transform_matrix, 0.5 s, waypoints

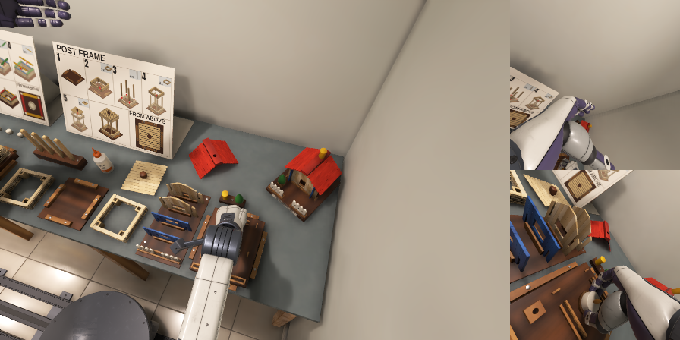R 539 -340 42, 8 -12 -99, 81 59 -1, 31, tips 15 23 124, 24 68 125, 6 68 125, -10 42 56, -22 42 51. L 547 37 542, 18 -98 1, -93 -17 33, 96, tips 15 12 123, 21 -106 124, 4 -106 125, -13 -107 122, -28 -104 102. Base. Camera 328 -521 766, 49 26 -83, 51 -86 3
right matrix: -0.585 0.808 0.076 0.539 0.799 0.589 -0.122 -0.340 -0.143 -0.010 -0.990 0.042; gripper: 0.031; thumb: 0.015 0.023 0.124; index: 0.024 0.068 0.125; middle: 0.006 0.068 0.125; ring: -0.010 0.042 0.056; little: -0.022 0.042 0.051
left matrix: 0.324 -0.928 0.183 0.547 0.074 -0.168 -0.983 0.037 0.943 0.332 0.015 0.542; gripper: 0.096; thumb: 0.015 0.012 0.123; index: 0.021 -0.106 0.124; middle: 0.004 -0.106 0.125; ring: -0.013 -0.107 0.122; little: -0.028 -0.104 0.102
base: 0.000 0.000 0.000

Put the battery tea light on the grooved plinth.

right matrix: -0.575 0.808 0.125 0.539 0.786 0.589 -0.191 -0.341 -0.227 -0.012 -0.974 0.037; gripper: 0.016; thumb: 0.016 0.037 0.121; index: 0.023 0.061 0.123; middle: 0.006 0.062 0.123; ring: -0.010 0.043 0.056; little: -0.021 0.041 0.051
left matrix: 0.324 -0.928 0.183 0.547 0.075 -0.168 -0.983 0.037 0.943 0.332 0.015 0.542
